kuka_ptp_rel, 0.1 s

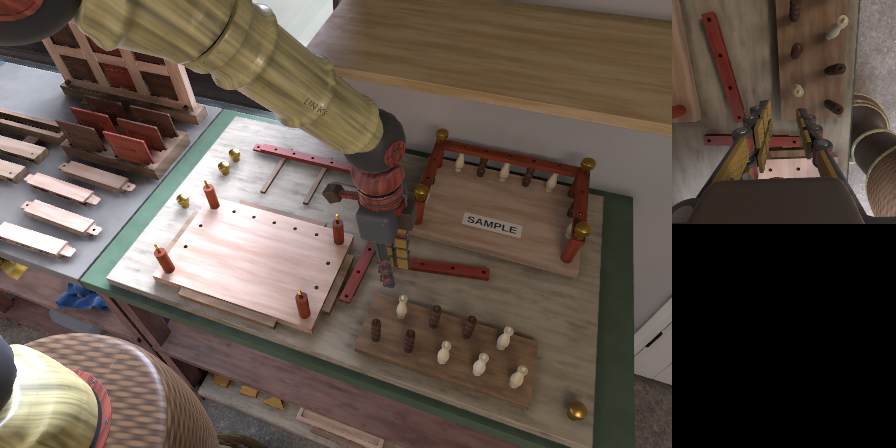R joints 51 14 32 96 -11 34 63, 359 -454 949, -3 -13 -99, -97 26 -1, 32. Torso joints 248. Camera -94 -439 1623, 62 11 -77, 11 -99 -5

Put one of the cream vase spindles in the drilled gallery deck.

PTP_REL {A1 1.91, A2 1.06, A3 -0.51, A4 -0.96, A5 3.36, A6 1.47, A7 -4.99}
